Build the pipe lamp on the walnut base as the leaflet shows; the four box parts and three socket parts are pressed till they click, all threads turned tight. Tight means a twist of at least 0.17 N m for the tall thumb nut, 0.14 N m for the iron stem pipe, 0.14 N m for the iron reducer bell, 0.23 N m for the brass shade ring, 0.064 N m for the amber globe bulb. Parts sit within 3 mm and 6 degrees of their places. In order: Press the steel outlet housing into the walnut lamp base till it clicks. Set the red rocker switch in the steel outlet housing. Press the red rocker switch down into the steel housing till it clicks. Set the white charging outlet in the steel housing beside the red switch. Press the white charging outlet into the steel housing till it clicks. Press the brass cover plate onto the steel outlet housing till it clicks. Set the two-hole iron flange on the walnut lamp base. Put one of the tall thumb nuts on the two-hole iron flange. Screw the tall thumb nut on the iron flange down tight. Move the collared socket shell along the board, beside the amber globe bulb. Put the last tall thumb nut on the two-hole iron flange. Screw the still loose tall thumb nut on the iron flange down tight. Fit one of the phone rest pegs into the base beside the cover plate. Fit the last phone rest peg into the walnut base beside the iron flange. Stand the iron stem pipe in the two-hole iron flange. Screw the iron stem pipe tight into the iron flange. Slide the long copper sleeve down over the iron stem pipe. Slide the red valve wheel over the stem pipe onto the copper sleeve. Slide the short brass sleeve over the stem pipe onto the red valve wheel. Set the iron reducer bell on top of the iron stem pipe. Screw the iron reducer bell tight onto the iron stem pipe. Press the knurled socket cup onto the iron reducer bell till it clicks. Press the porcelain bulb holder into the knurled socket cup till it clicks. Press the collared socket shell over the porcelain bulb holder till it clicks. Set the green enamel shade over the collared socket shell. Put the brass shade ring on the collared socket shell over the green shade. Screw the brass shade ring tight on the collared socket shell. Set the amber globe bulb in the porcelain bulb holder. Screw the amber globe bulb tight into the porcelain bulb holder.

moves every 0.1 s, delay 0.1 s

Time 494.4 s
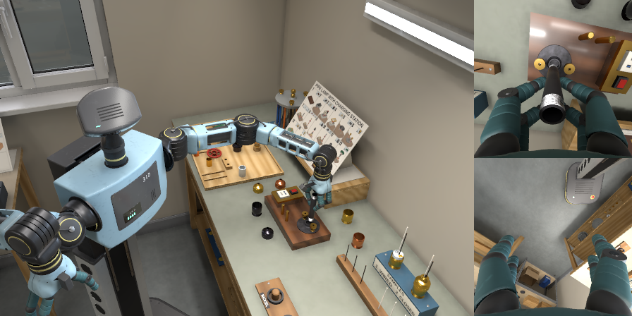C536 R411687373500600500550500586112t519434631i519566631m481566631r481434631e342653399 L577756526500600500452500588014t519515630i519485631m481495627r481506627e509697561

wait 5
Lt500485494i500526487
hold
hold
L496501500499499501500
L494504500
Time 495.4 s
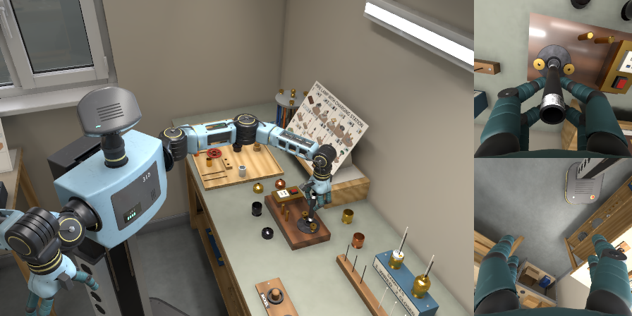C536 R411687373500600500550500586112t519434631i519566631m481566631r481434631e342653399 L577757526500600500452500588014t519515630i519485631m481495627r481506627e509697561

L494507500
L496507500499500500500
hold
hold
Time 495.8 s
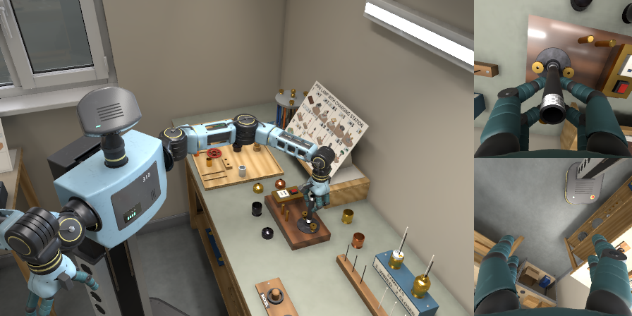C536 R411687373500600500550500586112t519434631i519566631m481566631r481434631e342653399 L575759526500600499452501588014t519515630i519485631m481495627r481506627e508698562

L499500500
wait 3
L498499500
hold
L498500500
L498501500
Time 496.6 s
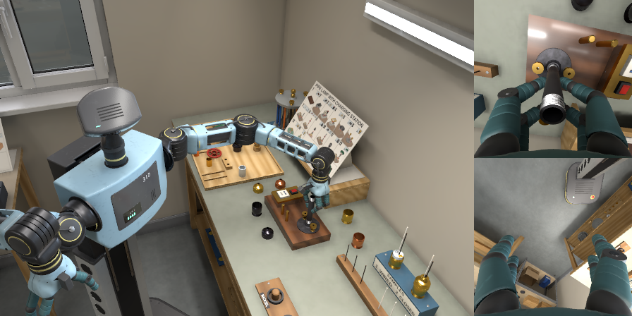C536 R411687373500600500550500586112t519434631i519566631m481566631r481434631e342653399 L575760526500600499452501588014t519515630i519485631m481495627r481506627e508698563

L499503500
L499504500
L499504500
L499503500
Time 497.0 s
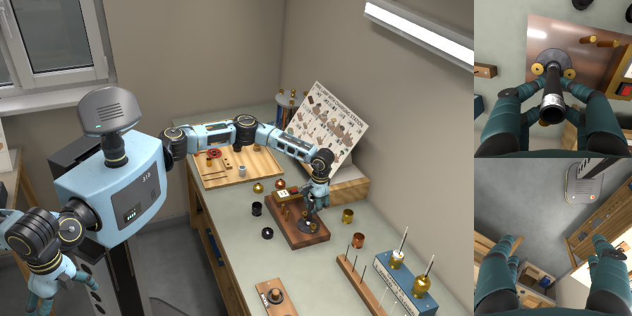C536 R411687373500600500550500586112t519434631i519566631m481566631r481434631e342653399 L575761526499600499452501588014t519515630i519485631m481495627r481506627e508698562

L499499500
L499497500
hold
hold
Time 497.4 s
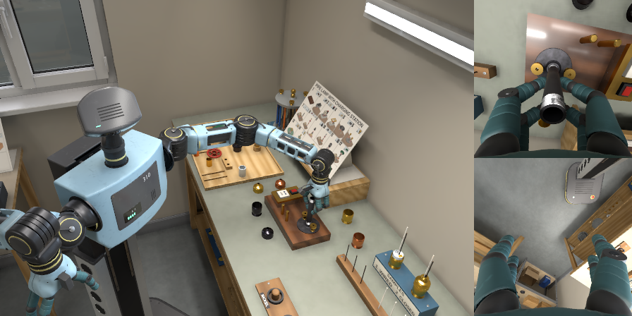C536 R411687373500600500550500586112t519434631i519566631m481566631r481434631e342653399 L576761526500600499452501588014t519515631i519485631m481495627r481506627e508698562

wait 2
L499497498500514500500
L500497496500529500500t500486494i500524487m500513493r500487493
L501499493500548500500
L500499491500561500500
